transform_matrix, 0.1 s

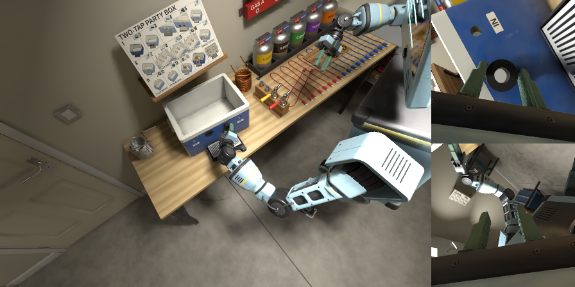R 366 -185 341, -11 89 -44, -63 -40 -66, 42. L 584 263 160, 58 -72 -37, 24 59 -77, 49. Base. Camera 151 642 1079, 41 -26 -87, -74 -65 -16
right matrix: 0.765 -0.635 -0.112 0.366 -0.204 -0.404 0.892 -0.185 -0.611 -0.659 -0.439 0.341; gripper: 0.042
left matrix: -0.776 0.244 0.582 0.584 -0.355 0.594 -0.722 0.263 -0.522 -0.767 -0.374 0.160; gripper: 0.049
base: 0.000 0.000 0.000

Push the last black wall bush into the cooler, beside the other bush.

right matrix: 0.765 -0.635 -0.113 0.366 -0.204 -0.404 0.891 -0.185 -0.611 -0.659 -0.439 0.341
left matrix: -0.775 0.245 0.582 0.588 -0.355 0.594 -0.722 0.260 -0.522 -0.767 -0.374 0.160; gripper: 0.039
